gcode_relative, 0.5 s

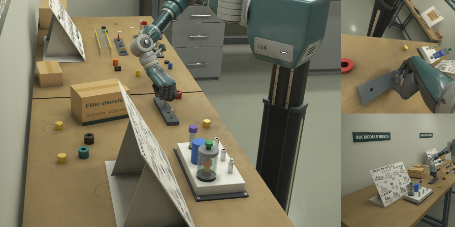R 147 -370 40, 0 0 -100, -1 100 0, 0, tips 18 36 105, 19 55 107, 7 44 71, -10 40 63, -21 39 57. Base. Camera 1503 671 803, -72 -54 -43, -61 79 5

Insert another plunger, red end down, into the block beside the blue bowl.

G91 G1 X8.2 Y16.8 Z43.4 A0.0 B0.0 C0.0 S0.4
M100 (thumb) -0.2 1.1 0.4
M100 (index) -0.1 -1.4 0.0
M100 (middle) 0.1 0.1 -3.9
M100 (ring) 0.1 -0.1 -2.6
M100 (little) 0.0 0.1 -3.4
